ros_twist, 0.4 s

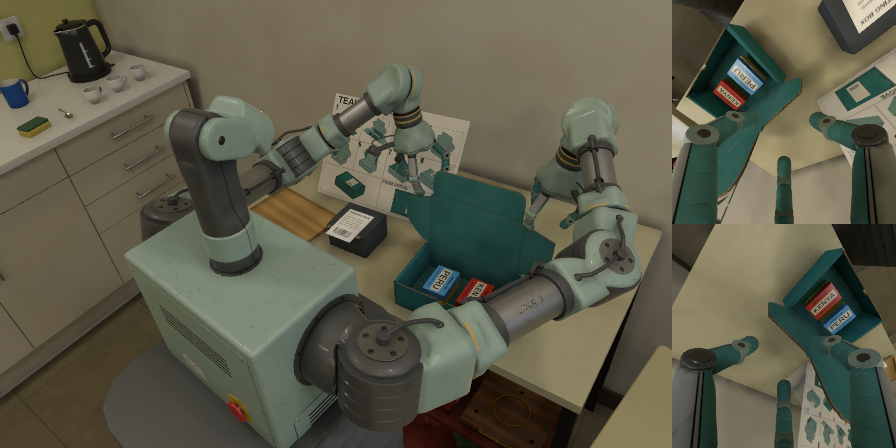R 634 -157 242, 2 21 -98, -33 92 19, 66, tips 0 -41 146, 35 20 147, -35 20 147. L 600 113 244, 7 -21 -98, 10 97 -20, 66, tips 0 41 146, 36 -21 146, -35 -20 146. Base. Camera -220 -469 951, 52 57 -63, 67 -73 -11

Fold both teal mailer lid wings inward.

right_twist: {linear: {x: 0.002, y: 0.003, z: -0.001}, angular: {x: 0.00, y: 0.00, z: 0.00}}
right_gripper: {position: 0.065}
right_thumb: {thumb_x: 0.000, thumb_y: 0.000, thumb_z: 0.000}
right_index: {index_x: 0.000, index_y: 0.000, index_z: 0.000}
right_middle: {middle_x: 0.000, middle_y: 0.000, middle_z: 0.000}
left_twist: {linear: {x: 0.002, y: 0.003, z: -0.001}, angular: {x: 0.00, y: 0.00, z: 0.00}}
left_gripper: {position: 0.066}
left_thumb: {thumb_x: 0.000, thumb_y: 0.000, thumb_z: 0.000}
left_index: {index_x: 0.000, index_y: 0.000, index_z: 0.000}
left_middle: {middle_x: 0.000, middle_y: 0.000, middle_z: 0.000}
cmd_vel: {linear: {x: 0.000, y: 0.000}, angular: {z: 0.000}}
